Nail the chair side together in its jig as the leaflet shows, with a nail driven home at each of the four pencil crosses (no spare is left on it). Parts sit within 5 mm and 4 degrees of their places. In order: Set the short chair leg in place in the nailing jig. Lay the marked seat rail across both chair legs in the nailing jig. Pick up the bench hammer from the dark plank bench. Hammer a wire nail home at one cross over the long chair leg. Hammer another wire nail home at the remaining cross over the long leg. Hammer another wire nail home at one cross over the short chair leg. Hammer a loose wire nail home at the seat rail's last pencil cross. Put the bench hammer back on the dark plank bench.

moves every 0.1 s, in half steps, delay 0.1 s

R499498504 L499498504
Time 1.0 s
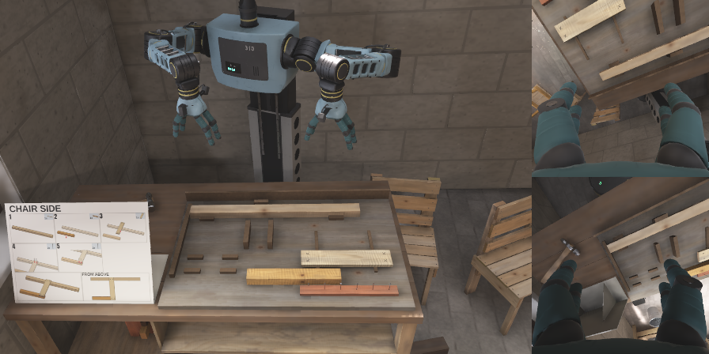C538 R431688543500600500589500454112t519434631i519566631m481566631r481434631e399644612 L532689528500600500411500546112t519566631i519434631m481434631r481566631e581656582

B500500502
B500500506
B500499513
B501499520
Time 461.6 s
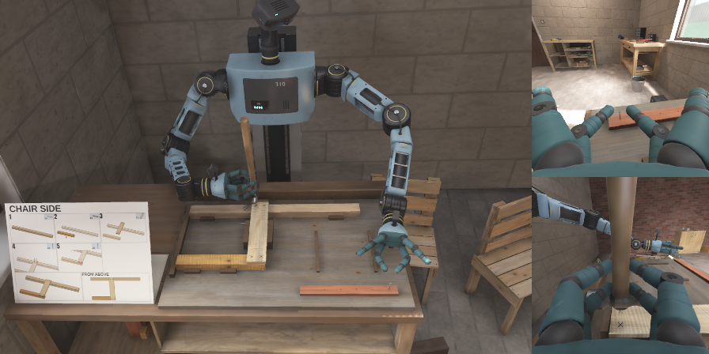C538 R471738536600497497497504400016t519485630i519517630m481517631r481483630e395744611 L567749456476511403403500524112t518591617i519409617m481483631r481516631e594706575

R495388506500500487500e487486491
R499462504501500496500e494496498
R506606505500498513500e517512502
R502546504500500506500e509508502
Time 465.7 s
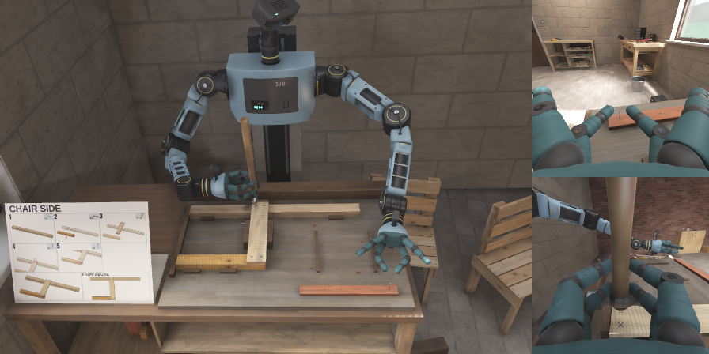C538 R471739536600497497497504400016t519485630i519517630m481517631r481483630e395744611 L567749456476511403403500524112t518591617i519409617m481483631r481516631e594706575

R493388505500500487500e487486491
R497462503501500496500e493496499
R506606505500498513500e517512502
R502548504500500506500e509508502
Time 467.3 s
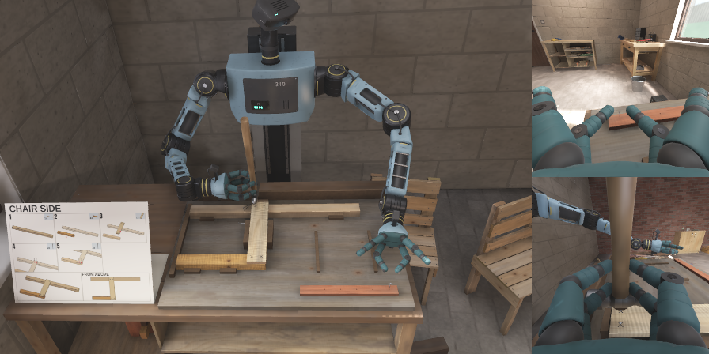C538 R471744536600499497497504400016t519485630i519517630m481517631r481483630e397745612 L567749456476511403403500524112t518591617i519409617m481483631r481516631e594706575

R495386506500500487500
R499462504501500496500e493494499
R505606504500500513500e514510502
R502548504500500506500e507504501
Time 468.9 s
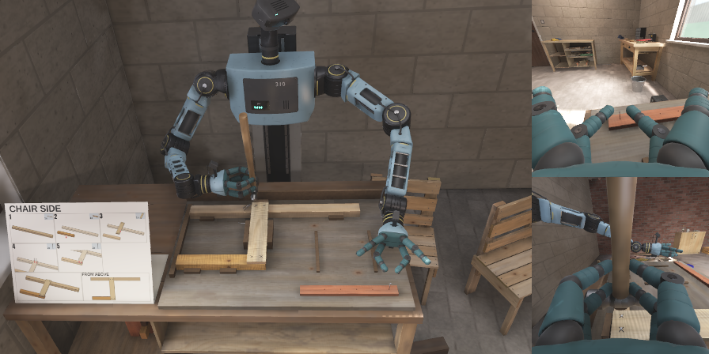C538 R471732536600495497497504400016t519485630i519517630m481517631r481483630e395744611 L567749456476511403403500524112t518591617i519409617m481483631r481516631e594706575

R502582504
R500550503
R500526503
R500512503
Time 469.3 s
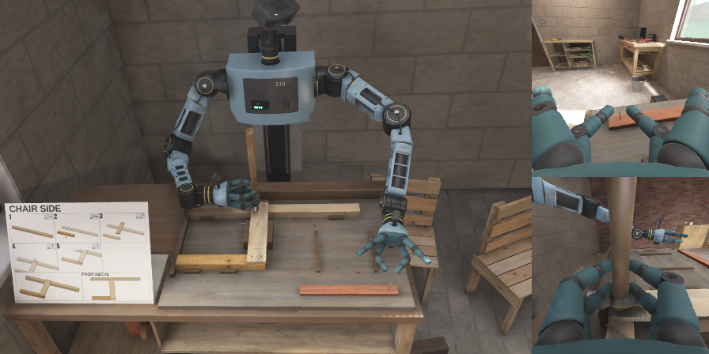C538 R472745536600500498498504400016t519485630i519517630m481517631r481483630e397745612 L567748456476511403403500524112t518591617i519409617m481483631r481516631e594706575

hold
hold
hold
R494414500501502490500
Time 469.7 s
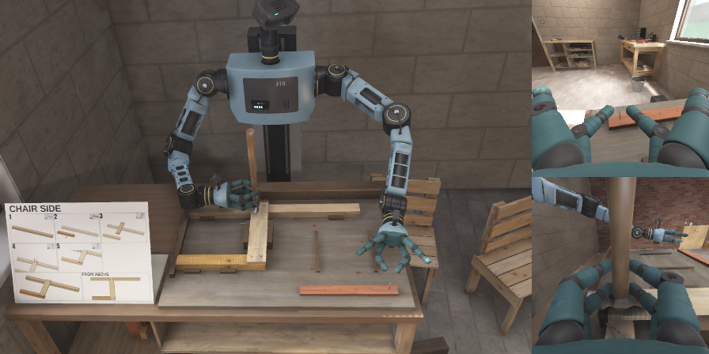C538 R472746536600499498498504400016t519485630i519517630m481517631r481483630e397745612 L567748456476511403403500524112t518591617i519409617m481483631r481516631e594706575

R490362502500502484500
R499482502498500499500
R508640507500498516500e520514501
R503560503500500506500e507506501
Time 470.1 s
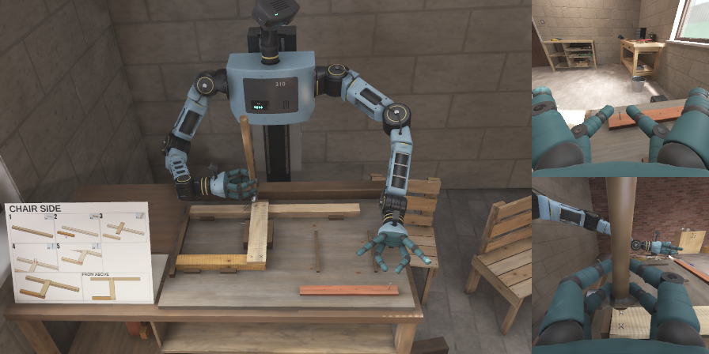C538 R471738536600497497497504400016t519485630i519517630m481517631r481483630e396744612 L567748456476511403403500524112t518591617i519409617m481483631r481516631e594706575

R493392502500500487500e484484491
R496462502501500496500e494494498
R506606505500500513500e517512502
R503548505500500506500e507508504
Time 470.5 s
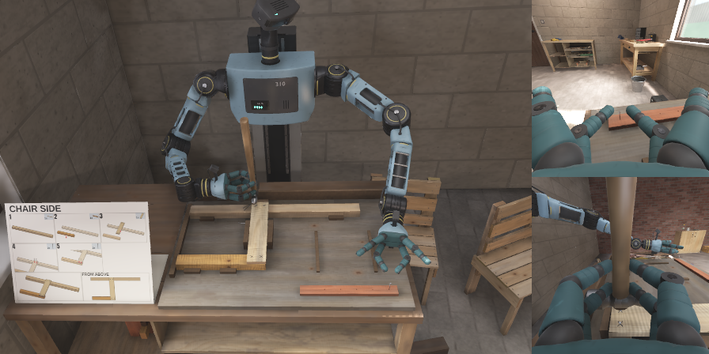C538 R471739536600497497497504400016t519485630i519517630m481517631r481483630e396744611 L567749456476511403403500524112t518591617i519409617m481483631r481516631e594706575

R495388506500500487500e487488491
R497462503501500496500e494496498
R505606504500498513500e518512500
R502548504500498506500e509506502
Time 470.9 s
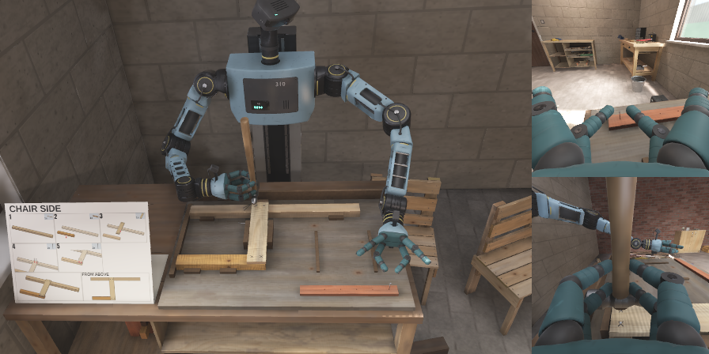C538 R471739536600497497497504400016t519485630i519517630m481517631r481483630e396744612 L567749456476511403403500524112t518591617i519409617m481483631r481516631e594706575

R495386506500500487500e487486491
R497462503501500496500e494496498
R506606502500500513500e517512502
R502548504500500506500e509506502
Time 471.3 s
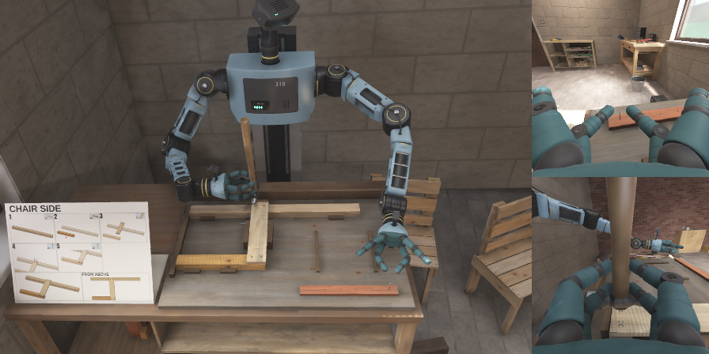C538 R471739536600497497497505400016t519485630i519517630m481517631r481483630e396744611 L567749456476511403403500524112t518591617i519409617m481483631r481516631e594706575

R495388506499500486500e487486491
R497462503501500496500
R505606504500498513500
R502548504500500506500
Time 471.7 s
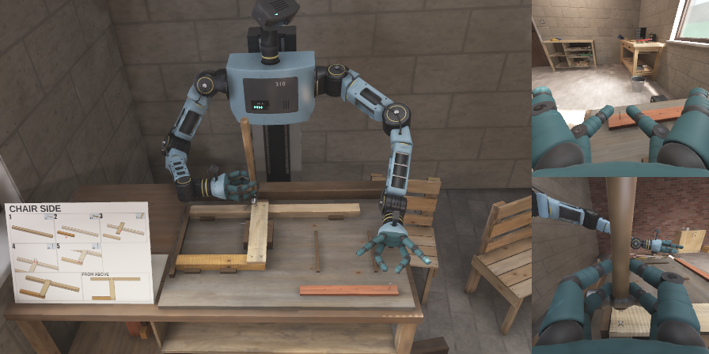C538 R471739536600497497497505400016t519485630i519517630m481517631r481483630e396744612 L567749456476511403403500524112t518591617i519409617m481483631r481516631e594706575

R495386506499500486500e487486491
R499462504501500496500e491494498
R505606504500500513500e514510499
R502548504500500506500e507506501
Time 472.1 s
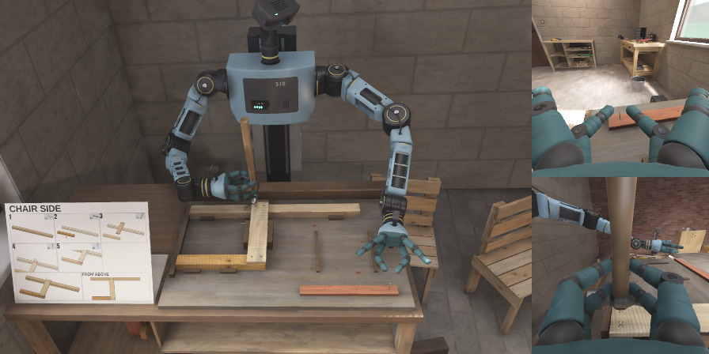C538 R471739536600497497497505400016t519485630i519517630m481517631r481483630e396744612 L567749456476511403403500524112t518591617i519409617m481483631r481516631e594706575

R493386505499500486500e488488490
R497462503500500497500e495496496
R505606504500498513500e518512500
R503548505500498506500e507506501
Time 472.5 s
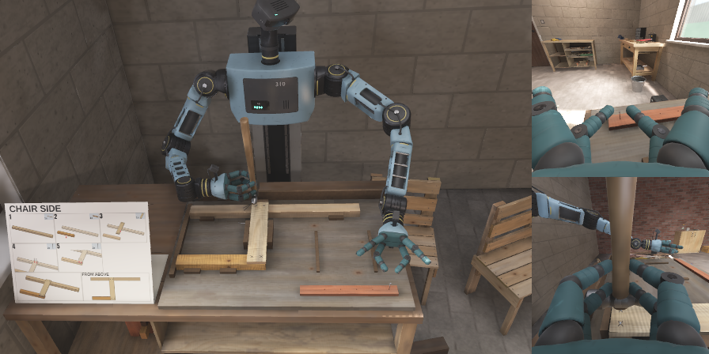C538 R471739536600497497497504400016t519485630i519517630m481517631r481483630e396744612 L567749456476511403403500524112t518591617i519409617m481483631r481516631e594706575

R493386505500500487500e487486491
R497462503501500496500e494496498
R506606502500500513500e517512502
R503548505502500504500e509508502
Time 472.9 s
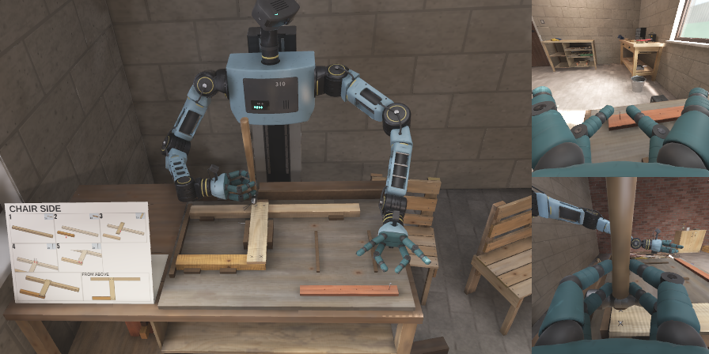C538 R471739536600497497497505400016t519485630i519517630m481517631r481483630e396744611 L567749456476511403403500524112t518591617i519409617m481483631r481516631e594706575

R495386506499500486500e487486491
R497462503500500497500
R505606504500498513500
R502548504500500506500
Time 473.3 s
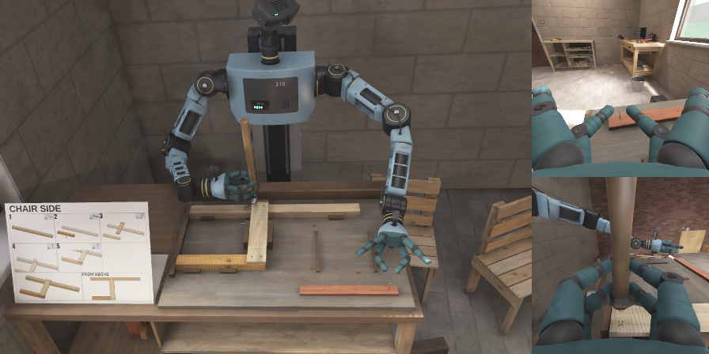C538 R471739536600498497497504400016t519485630i519517630m481517631r481483630e396744612 L567749456476511403403500524112t518591617i519409617m481483631r481516631e594706575

R493374505499500486500e484484489
R496388505501500490500
R502500504499498504500
R505584507501498511500
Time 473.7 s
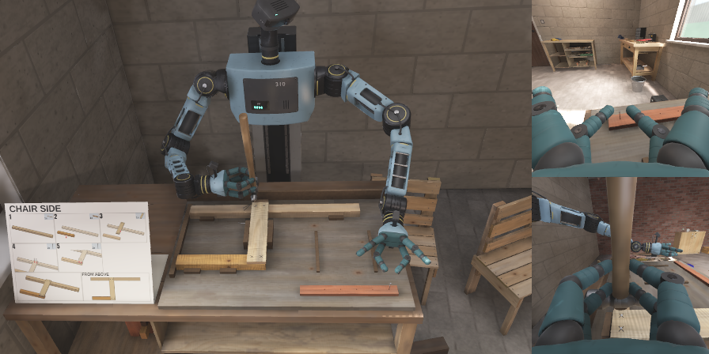C538 R471734536600497497497504400016t519485630i519517630m481517631r481483630e395744611 L567749456476511403403500524112t518591617i519409617m481483631r481516631e594706575

R503582505
R500548503
R500526503
R500512503
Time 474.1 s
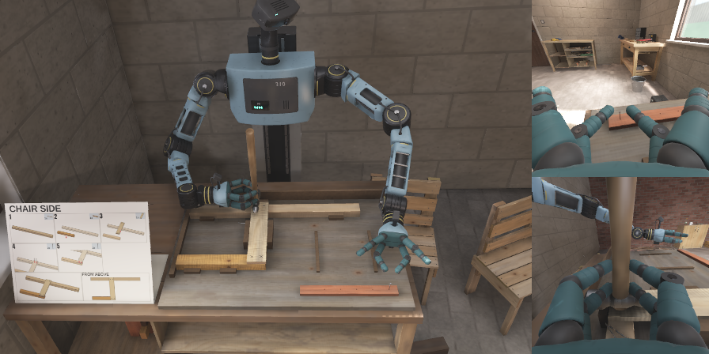C538 R472746536600500498498505400016t519485630i519517630m481517631r481483630e397746612 L567748456476511403403500524112t518591617i519409617m481483631r481516631e594706575

hold
hold
hold
R493414502501500490500
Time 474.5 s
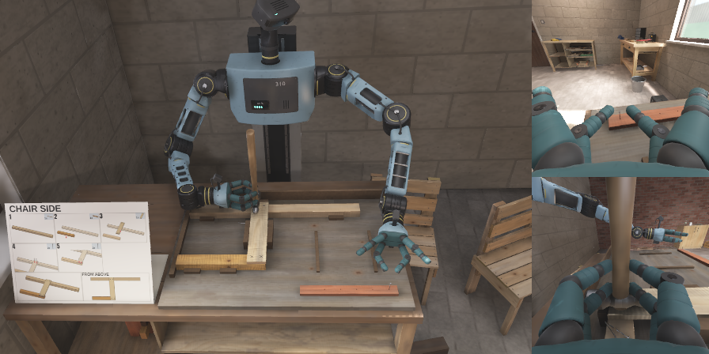C538 R472746536600500498498504400016t519485630i519517630m481517631r481483630e398746612 L567748456476511403403500524112t518591617i519409617m481483631r481516631e594706575

R492362503500500484500
R499482502500502497500e495496496
R507640504500500516500
R503562503500500506500
